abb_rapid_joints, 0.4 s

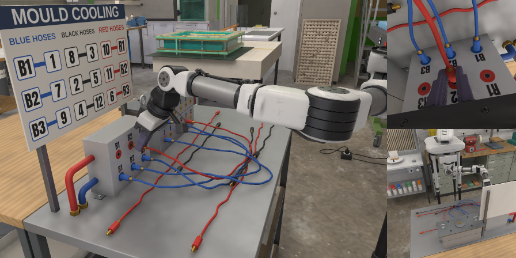R joints -70 95 88 90 -83 -65 -23, 856 232 122, 49 1 -87, 0 100 1, 15. Torso joints 589. Base. Camera 424 891 489, 35 -85 -38, -93 -38 -2
MoveAbsJ [-69.7,94.7,87.8,90.2,-83.2,-64.9,-22.8], vmax, fine, tool0;
g_MoveTo 14.8;
Set_torso [589.3];
Set_base [0.0,0.0,0.0];

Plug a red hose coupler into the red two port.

MoveAbsJ [-67.9,95.3,88.6,87.4,-84.2,-64.1,-21.9], vmax, fine, tool0;
g_MoveTo 0.4;
Set_base [-0.1,0.0,0.0];
